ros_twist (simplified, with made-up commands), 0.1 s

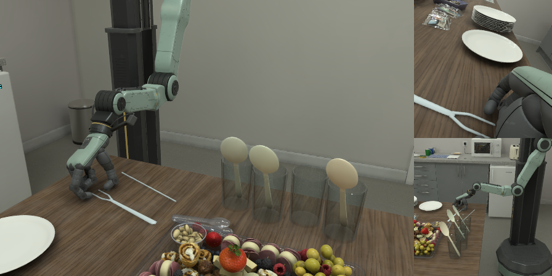R 53 -654 -1, 28 -14 -95, -45 -89 0, 22, tips 22 28 129, 23 85 131, 8 53 79, -13 50 71. Camera 527 -1406 490, -21 91 -36, 97 23 1

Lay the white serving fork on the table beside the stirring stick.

twist: {linear: {x: 0.000, y: 0.000, z: 0.000}, angular: {x: 0.00, y: 0.00, z: 0.00}}
gripper: {position: 0.026}
thumb: {thumb_x: 0.000, thumb_y: 0.000, thumb_z: 0.000}
index: {index_x: 0.000, index_y: 0.000, index_z: 0.000}
middle: {middle_x: 0.000, middle_y: -0.007, middle_z: 0.030}
ring: {ring_x: 0.000, ring_y: 0.007, ring_z: 0.020}
